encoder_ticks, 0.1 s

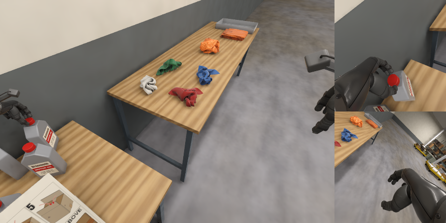R joints 119 81 -87 140 71 -111 88, 328 -365 1220, 11 -9 -99, 75 -64 14, 58, tips 15 10 125, 24 83 125, 6 83 125, -10 40 66, -22 39 60. L joints 88 64 -111 48 103 -35 17, 554 632 979, 7 -12 -99, -86 -50 0, 38, tips 15 -21 124, 23 -74 126, 6 -73 126, -10 -41 66, -22 -39 60. Torso joints 387. Base. Head 0 43. Camera 73 1 1484, 72 0 -69, 0 -100 0
3406,2966,1058,3640,2852,788,3049,58,15,10,125,24,83,125,6,83,125,-10,40,66,-22,39,60,3054,2774,782,2598,3220,1650,2237,38,15,-21,124,23,-74,126,6,-73,126,-10,-41,66,-22,-39,60,387,0,0,2048,2047,2543

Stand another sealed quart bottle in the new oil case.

3406,2966,1058,3639,2852,788,3049,59,15,10,125,24,84,125,7,84,125,-10,40,66,-21,39,60,3025,2770,794,2589,3236,1671,2219,16,15,-26,124,23,-64,126,6,-64,126,-10,-41,66,-21,-39,60,387,0,0,2048,2046,2543
